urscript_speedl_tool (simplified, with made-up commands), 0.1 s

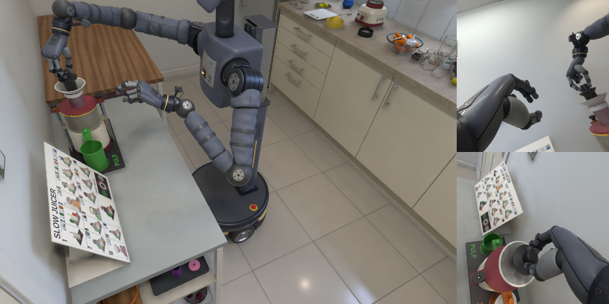R -598 586 1016, 1 100 -1, -31 -1 -95, 20, tips 15 28 124, 24 63 125, 6 63 125, -10 43 56, -22 42 51. L -351 595 892, -96 27 -2, 27 96 10, 24, tips 15 -27 124, 23 -67 125, 6 -66 125, -10 -40 66, -21 -39 60. Base. Camera 1718, 3 69 72, 100 -4 0

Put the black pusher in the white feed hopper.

right: speedl(in_tool([-0.002, 0.001, 0.050, 0.00, 0.00, 0.00]), a=5)
right: rq_move(242)
right: set_thumb([0.000, 0.000, 0.000])
right: set_index([0.000, 0.000, 0.000])
right: set_middle([0.000, 0.000, 0.000])
right: set_ring([0.000, 0.000, 0.000])
right: set_little([0.000, 0.000, 0.000])
left: speedl(in_tool([0.000, 0.000, 0.000, 0.00, 0.00, 0.00]), a=5)
left: rq_move(191)
left: set_thumb([0.000, 0.000, 0.000])
left: set_index([0.000, 0.000, 0.000])
left: set_middle([0.000, 0.000, 0.000])
left: set_ring([0.000, 0.000, 0.000])
left: set_little([0.000, 0.000, 0.000])
set_base([0.000, 0.000, 0.00])
